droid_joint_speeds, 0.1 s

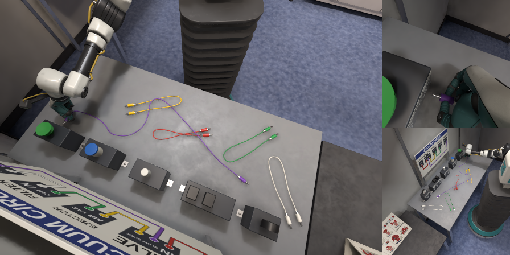R joints 12 45 65 22 -74 115, 400 -652 26, 43 13 -89, -46 -82 -34, 2, tips 19 34 106, 18 58 108, 7 45 63, -10 43 56, -22 42 51. Torso joints 449. Base. Camera 715 -150 718, -35 2 -94, 5 100 0

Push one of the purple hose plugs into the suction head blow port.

[0.47, -0.13, -0.51, -0.18, -0.13, -0.23, 1.00, 0.005, 0.015, -0.005, 0.008, -0.020, -0.015, 0.000, 0.000, 0.000, 0.000, 0.000, 0.000, 0.000, 0.000, 0.000, 0.000, 0.000, 0.000, 0.00]
